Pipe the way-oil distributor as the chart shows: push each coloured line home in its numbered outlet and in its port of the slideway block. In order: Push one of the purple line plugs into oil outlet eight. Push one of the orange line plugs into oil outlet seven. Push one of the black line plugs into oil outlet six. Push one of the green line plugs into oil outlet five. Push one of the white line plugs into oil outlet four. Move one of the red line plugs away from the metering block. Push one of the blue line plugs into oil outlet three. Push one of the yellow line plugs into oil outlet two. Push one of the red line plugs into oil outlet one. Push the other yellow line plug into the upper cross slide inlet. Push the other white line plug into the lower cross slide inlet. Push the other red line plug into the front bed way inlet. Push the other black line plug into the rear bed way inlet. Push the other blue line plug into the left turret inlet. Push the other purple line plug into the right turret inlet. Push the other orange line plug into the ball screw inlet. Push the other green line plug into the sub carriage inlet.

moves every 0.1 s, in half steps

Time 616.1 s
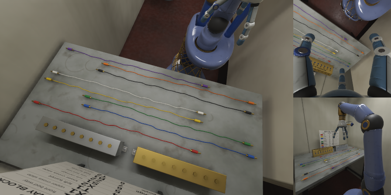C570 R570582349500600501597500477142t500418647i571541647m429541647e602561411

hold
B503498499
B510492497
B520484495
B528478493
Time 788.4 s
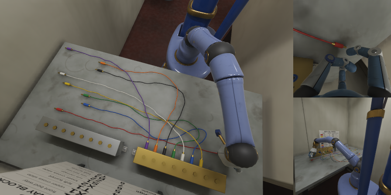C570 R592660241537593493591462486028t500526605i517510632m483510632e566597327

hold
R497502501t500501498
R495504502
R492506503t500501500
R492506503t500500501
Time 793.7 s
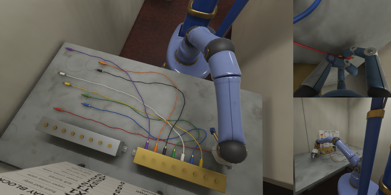C570 R588662243536593490590463479019t500527599i511503630m486504630e565593329

R506446507493542506500
R510462508493548506500
R511478509493552506500
R509490510492554508500
R497498507494554508500
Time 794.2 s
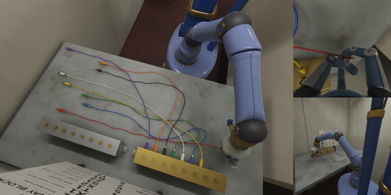C570 R590654244522593471575465443019t500527599i511503630m486504630e573579342

R487502501496554509500
R484504497496554509500
R484504497495554511500
R482504497497554512500
R482504497500554511500
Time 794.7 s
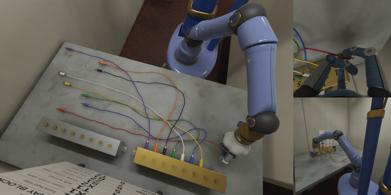C570 R584655244496593462540467415019t500527599i511503630m486504630e584577346

R483504495500554511500
R483504495500554511500
R483506495502552512500
R480506496502548510500
R478506495503542508500
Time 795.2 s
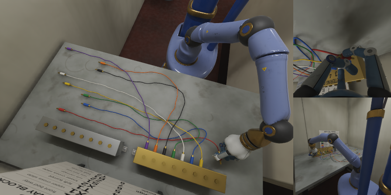C570 R579656243471591471498470405019t500527599i511503630m486504630e594585341

R474506494503534508500
R473506493502522505500
R473506493501512503500
R480504496
hold
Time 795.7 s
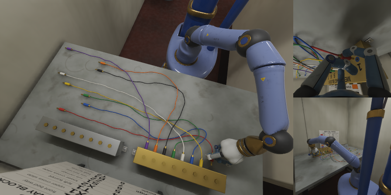C570 R572657241463591479481471406019t500527599i511503630m486504630e594591335

hold
hold
hold
hold
hold
R499500493
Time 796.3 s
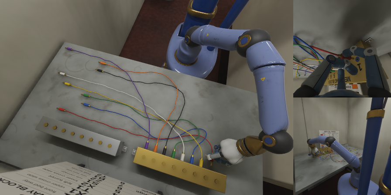C570 R572657241463590479482471406019t500527599i511503630m486504630e594591336

R497498486
R496500483
R495500485501502498500
R494500489
R492502492500500500500
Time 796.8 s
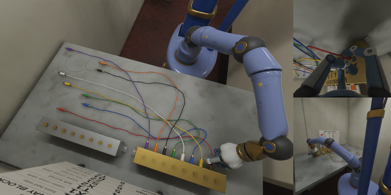C570 R571657237463591480481472406019t500527599i511503630m486504630e593595332

R492502494
R493502495
R493502497
R493502497
R498500495497500501500
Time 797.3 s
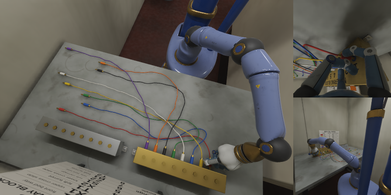C570 R569658236463591480481471406019t500527599i511503630m487504630e592596331

R500498494493498501500
R501498492490498502500
R499498491492498503500
R500498489492496503500
R498498490492496503500e512498507
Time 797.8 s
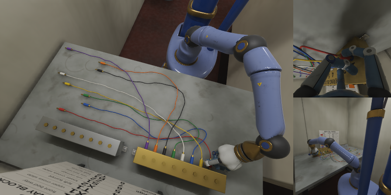C570 R569658234462588473484465408019t500527599i511501629m486502630e593594333

R497498492e510502502
R499498493
hold
hold
hold
R497500497i507504501m495503499
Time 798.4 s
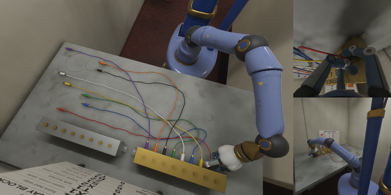C570 R569658234461588471485463408019t500527599i511501629m486501629e595594333

Ri509508507m492509507
Ri507511507m494513507
Rt500501501i506509506m496510505
Rt500501502i499502504m503501503
Ri497498502m506498501
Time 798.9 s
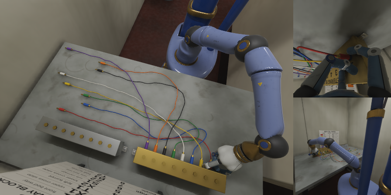C570 R569658233461587471485463408032t500528600i519511636m480510635e595595333

Rt500501503i495495502m506498502
Ri495495501m506497501
Rt500500501i498498502m501499502
Ri503502504m497500504
Ri505504504m495501504
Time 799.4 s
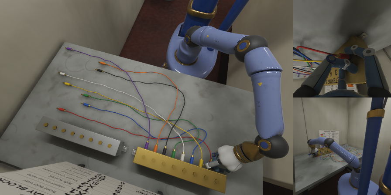C570 R569658233461587471485463408025t500528603i515507639m485508638e595595333

Rt500499498i505504504m496502504
R503498503i505504505m496503505
R510488522t500500499
R517478537i504503504m497502504
R514480534i501501502
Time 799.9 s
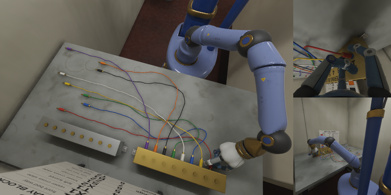C570 R571655237461587471485463408035t500528601i522512646m479511645e596590337

R506492516500502500500t500500501
R502498505i499500500
hold
Rt500500501
Rm501500500
Ri491495499m509496500
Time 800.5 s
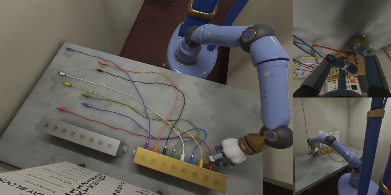C570 R572654239461587471484463409036t500528602i522513647m478512646e597589339

Ri484491494m515492495
Ri484491493m515491494
Ri484491492m516491492
Ri486492493m514492493
Ri487493493m514493492
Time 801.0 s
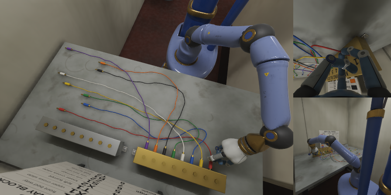C570 R572654239461587471484463409013t500528603i507502642m493502642e597589339

Ri487494492m516494490
Rt500500499i487495492m518495488
Rt500500498
Ri486495492m517496488
Rm516496488
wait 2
R498500495
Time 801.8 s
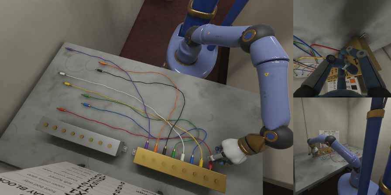C570 R571654239461587471484462409011t500528601i506500642m494500641e597589339

R495500487
R493500482
R493500480t500500502i487499494
R492500477t500500499i488502495m516503491
R492502477i489505497m515505493
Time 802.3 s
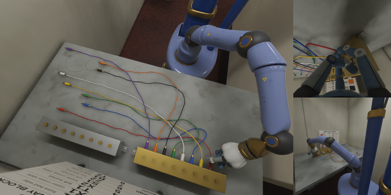C570 R571654236461588471484463408018t500528602i506491639m493490638e596592335

R490502476t500500499i490507499m514508495
R492502477i491508499
R491502479i487506495m517507492
R491502479
R491502481
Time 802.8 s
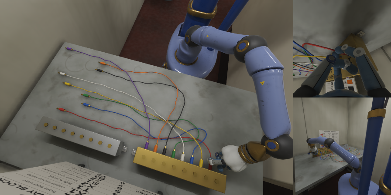C570 R570654233461588472484464408024t500528601i506486636m493485635e594595332

hold
hold
R497504497t500489517i496512496m506514497
R501504509t500467531i503518496m499521497
R503502519t500464528i510523495m493525496
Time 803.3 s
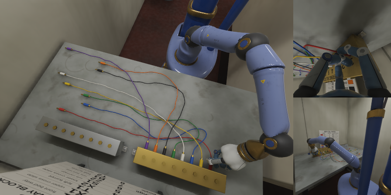C570 R570655235461588471484463408006t500512621i509495634m491494633e595593334

R505496519t500467516i515523494m486526496
R505486519t500475508m491513497
R506478518i504506501m496503501
R506466518i499500503
R504460521i497497503m501498502
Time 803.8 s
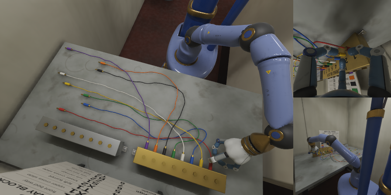C570 R572649240461587471484462409026t500481633i519512632m482511632e596588339

R508452534t500499500
R514448549
R516460559
R516476559
R514486549
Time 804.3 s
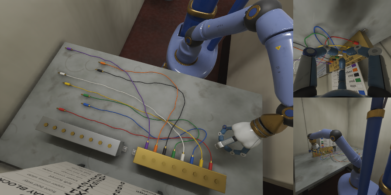C570 R575639253461587470485462409025t500480632i518510632m482511632e596577352

R509490536
R506496518503500499500
hold
hold
hold
hold
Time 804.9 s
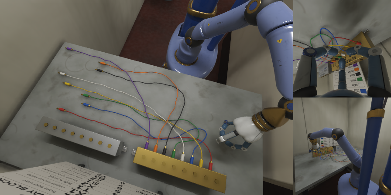C570 R577638257462588471485463408025t500480632i518510632m482511632e596574356

B500494500
B500484500
B501474500
B501464500
B501455501
